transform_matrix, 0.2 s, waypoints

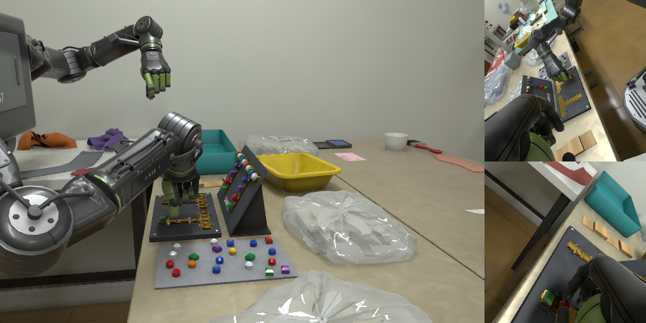R 401 -27 783, 0 1 -100, -2 100 1, 2, tips 18 33 106, 18 58 109, 7 44 70, -10 41 62, -21 40 56. L 342 338 997, 0 0 -100, -17 99 0, 17, tips 17 -25 106, 17 -70 108, 6 -44 74, -10 -40 66, -21 -39 59. Base. Camera 420 -847 1098, 15 96 -23, 99 -15 0
right matrix: -1.000 -0.018 0.000 0.401 -0.018 1.000 0.006 -0.027 0.000 0.006 -1.000 0.783; gripper: 0.002; thumb: 0.018 0.033 0.106; index: 0.018 0.058 0.109; middle: 0.007 0.044 0.070; ring: -0.010 0.041 0.062; little: -0.021 0.040 0.056
left matrix: -0.986 -0.166 -0.003 0.342 -0.166 0.986 0.004 0.338 0.002 0.004 -1.000 0.997; gripper: 0.017; thumb: 0.017 -0.025 0.106; index: 0.017 -0.070 0.108; middle: 0.006 -0.044 0.074; ring: -0.010 -0.040 0.066; little: -0.021 -0.039 0.059
base: 0.000 0.000 0.000

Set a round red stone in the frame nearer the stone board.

right matrix: -1.000 -0.019 0.000 0.400 -0.019 1.000 0.006 -0.027 0.000 0.006 -1.000 0.775; gripper: 0.001; thumb: 0.018 0.034 0.106; index: 0.019 0.054 0.107
left matrix: -0.986 -0.166 -0.002 0.342 -0.166 0.986 0.005 0.338 0.001 0.005 -1.000 0.997; middle: 0.006 -0.043 0.074
